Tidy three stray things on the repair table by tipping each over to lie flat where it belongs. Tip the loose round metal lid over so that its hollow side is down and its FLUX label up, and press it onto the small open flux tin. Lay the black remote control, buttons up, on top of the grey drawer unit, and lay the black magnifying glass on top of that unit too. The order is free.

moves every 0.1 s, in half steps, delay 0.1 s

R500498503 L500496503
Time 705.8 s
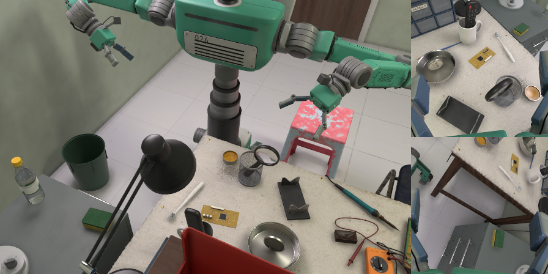C545 R430673516568560458479460411116e371649620 L565668431425547454440480577116e673670500

B500500504
B499499515
L501498501 B498498529
B497496542
B496495554
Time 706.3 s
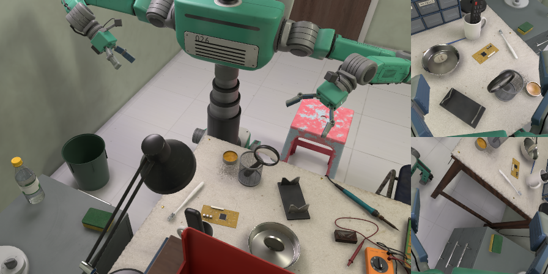C545 R434673511570560462485461409116e368650613 L573668435428547450435480574116e675670507

B495495563
B495495570
B495494573
B495494573
B495495570
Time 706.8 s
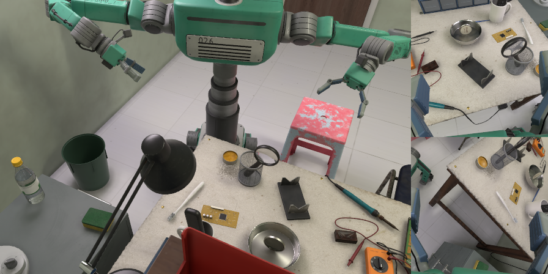C545 R450673493577560481508461408116e361649578 L604669454442547433419480555116e684671548

B496495564
B496495555
B497496544
B498498530
B499499516
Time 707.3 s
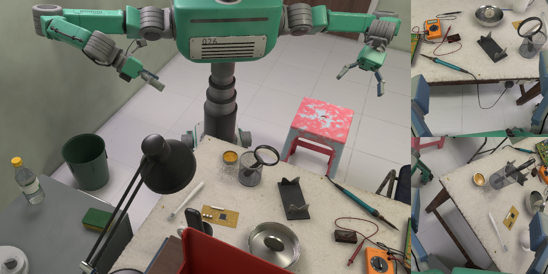C545 R465673482580560497526461412116e362649545 L624668476457547423410480538116e684671587

hold
hold
B500500500
R500502503 L500502503
R500516503e501516499 L500514503e500516500
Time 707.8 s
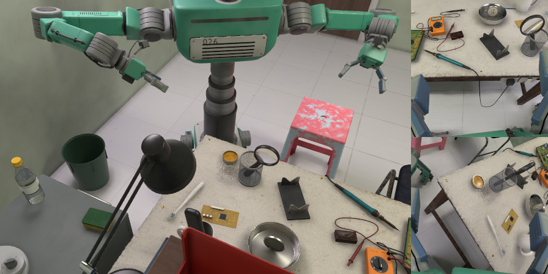C545 R467673481580560498528461412116e362649540 L626668478459547422409480536116e683670592

R499532501e501534499 L499532501e500534497
R499546501e501544499 L499546501e501546499
R499550501e500546497 L499550501e500548500
R500544503e500540497 L500542503e501542501
R499538501e501538499 L500536503e500536500
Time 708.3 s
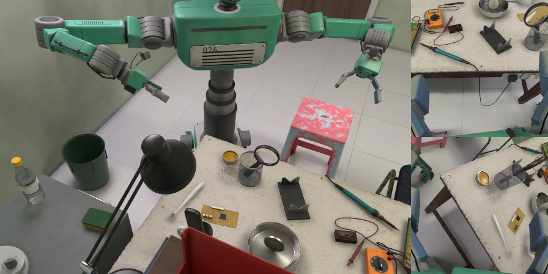C545 R467685481580560498528461412116e362658540 L626680478459547422409480536116e683680592

R499538501e501540499 L499538501e501540499
R499534501e501540499 L499532501e501540496
R500518503e501528499 L499516501e501528496
hold
hold
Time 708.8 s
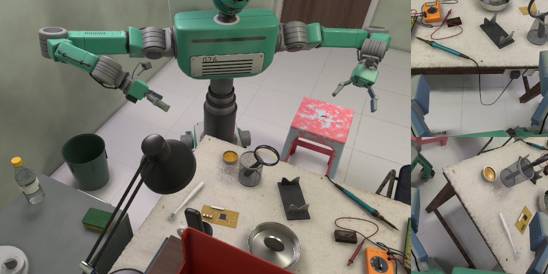C545 R467693481580560498528461412116e363669540 L626688478459547422409480536116e683690592

hold
R499500501
hold
L496500499500500500468
L490502490501500499500
L480508477504502496500
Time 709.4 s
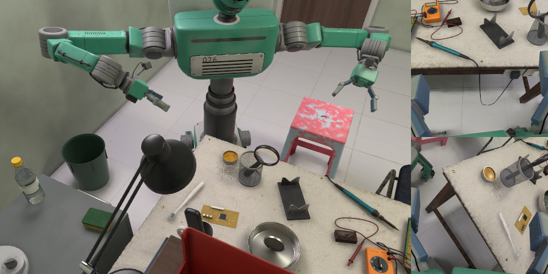C545 R467693481580560498528461412116e363669540 L626688477459547422409480536116e683690591

L471512462507502493500
L458516446507502490500
L444522432509502489500
L437526419510502487500
L431528413510504487500
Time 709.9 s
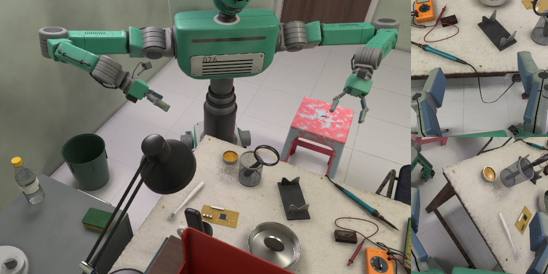C545 R467693481580560498528461412116e363669540 L616692465461555426408484536084e684672575

L430530412509504489500
L430530412507504490500
L430528412506504492500
L431528410503504492500
L431528410500504492500
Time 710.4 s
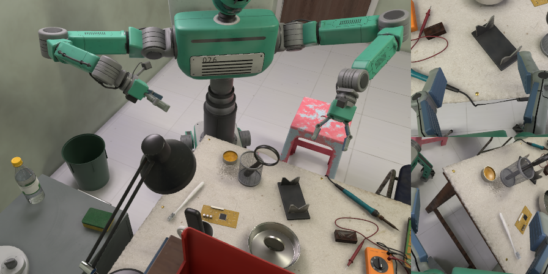C545 R467693481580560498528461412116e362669540 L598701441464565433408490539084e670651542

L431528410
L431528410496502496500
L431528410494504497500
L431528413493504499500
L431530413490502498500
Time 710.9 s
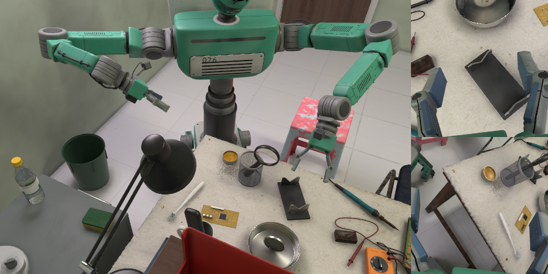C545 R467693481580560498528461412116e362669540 L579710416465567434410495542084e649650515

L436530417489502500500
L443526425487500501500
L454524436490500501500
L465520450493500501500
L478516463493500501500
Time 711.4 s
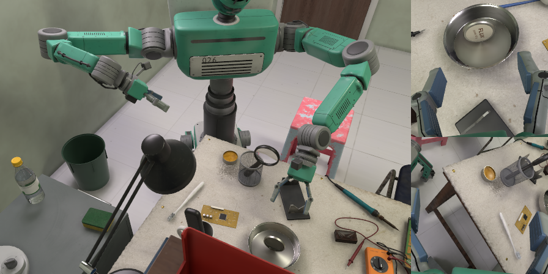C545 R467693481580560498528461412116e362669540 L562719395464562430410499544084e628659499

L489512477
L496506487
hold
hold
hold
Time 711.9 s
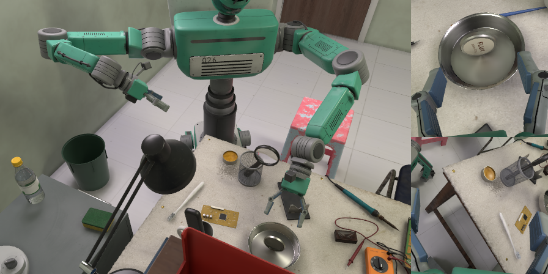C545 R467693481580560498528460412116e362669540 L558723388464559428410500545084e622664495

hold
hold
L503494506
L503492506
hold
hold
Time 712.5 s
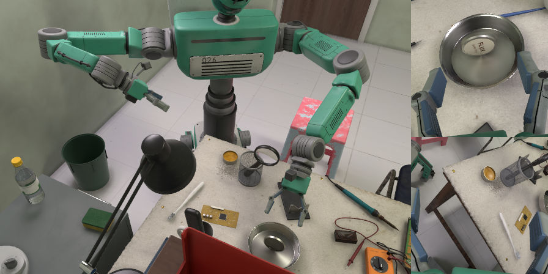C545 R467693481580560498528460412116e362669540 L558722389464559428410500545084e622664496

L499504496
L494512489
L487524476
L485532467500498500500
L483534466
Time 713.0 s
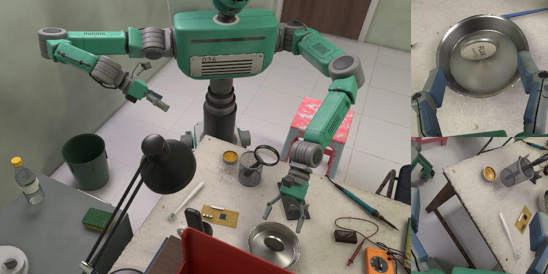C545 R467693481580560498528460412116e362669540 L556726384464560428410500544084e619668494

L485526467
L488522473
L490516479
L493510487
L497504494
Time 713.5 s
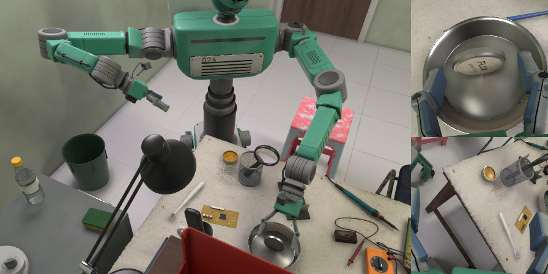C545 R467693481580560498528461412116e362669540 L552733376465560428410500544084e608680490

L499500499
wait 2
L501496504500500500460
L501496504500500500460
L501496504500500500460
hold
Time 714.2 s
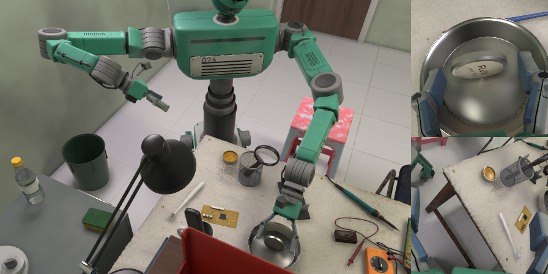C545 R467693481580560498528460412116e362669540 L552734375465560428410500544084e606683490

hold
L501496504500500500460
L501496504500500500490
L501496504500500500490
L501496504500500500490
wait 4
L501486504
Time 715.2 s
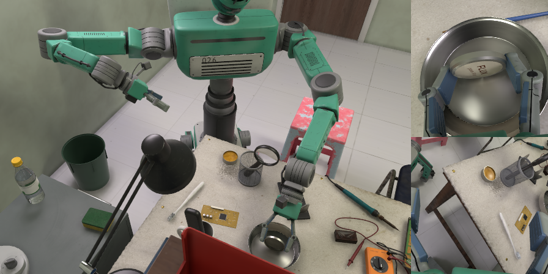C545 R467693481580560498528461412116e362669540 L552734375465560428410500544060e605683490

L501472507497502497500
L500452511497504491500
L494438520497510483500
L487426530496518470500
L478422541496524459500
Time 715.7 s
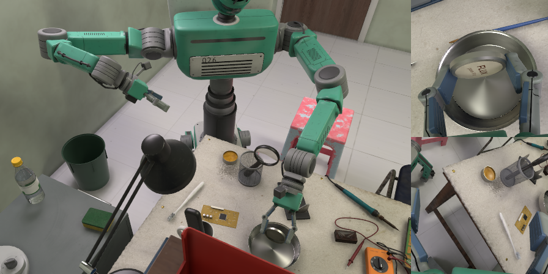C545 R467693481580560498528461412116e362669540 L551724377467562429413509549060e607676490

L470426555493528453500
L463434565493532450500
L461444569493534450500
L457452573493536450500
L455460577492536452500
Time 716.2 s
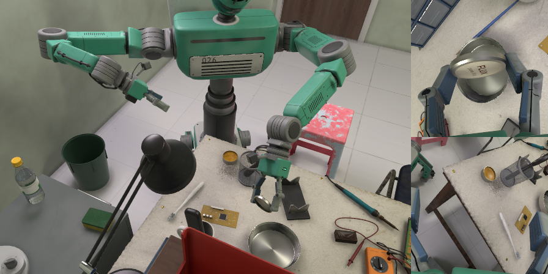C545 R467693481580560498528461412116e362669540 L542707392476570432443546568060e607655494

L457464582492538452500
L460470584492538452500
L461476586492538455500
L462484590492538455500
L467490592492538455500
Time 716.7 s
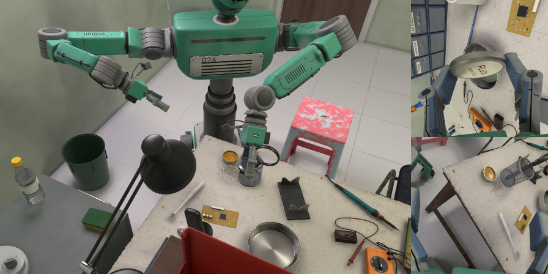C545 R467693481580560498528461412116e363669540 L530699414484572433494567574060e604638501

L469496592492538455500
L472502592492538452500
L477510590492540452500
L479514588492540452500
L485522585491540453500
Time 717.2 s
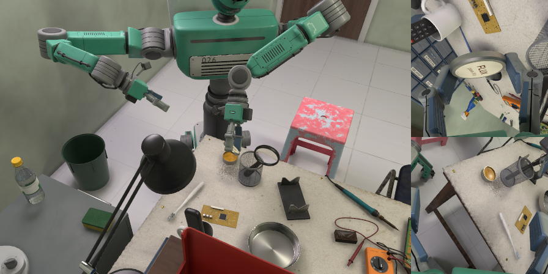C545 R467693481580560498528460412116e363669540 L523700439492572431549563560060e597625509

L491530579492540452500
L497540571492540452500
L504550564491540450500
L511560554488540450500
L514566545488538453500
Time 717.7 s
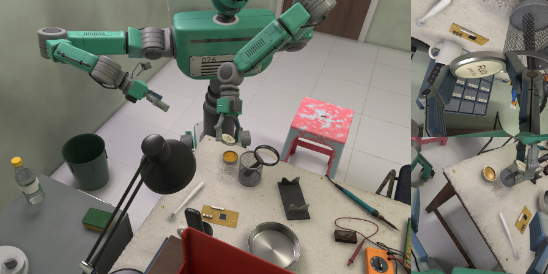C545 R467693481580560498528461412116e363668540 L521711458497568426590534527060e586618515

L517566537489532457500
L518566530489526463500e452534480
L513560521492520472500e475550463
L508554514494512483500e490554456
L507538507497506491500e499546465
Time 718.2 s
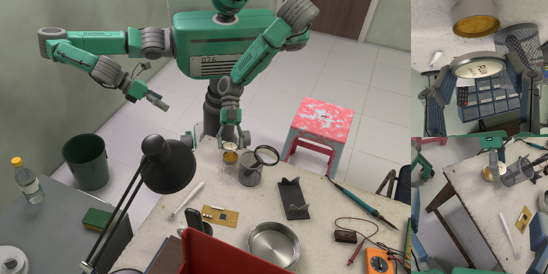C545 R467693481580560498528460412116e363668540 L524729465499561421600503501060e574625512

L504524504e503534475
L503510503e503520486
L501500501500500500500e500508494
hold
hold
hold
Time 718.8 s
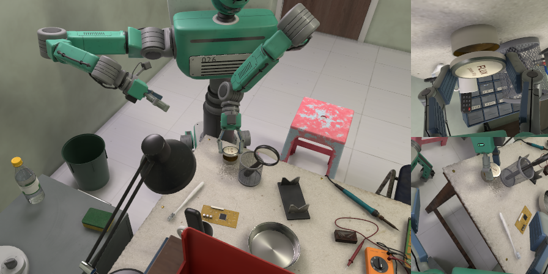C545 R467693481580560498528460412116e363668540 L525734466499560420600500499060e574632506

hold
hold
L501498501
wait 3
L503506500494498500500e493518490
L503516500492498500500e490532482
L503514500e499532482
L501506501e507524485
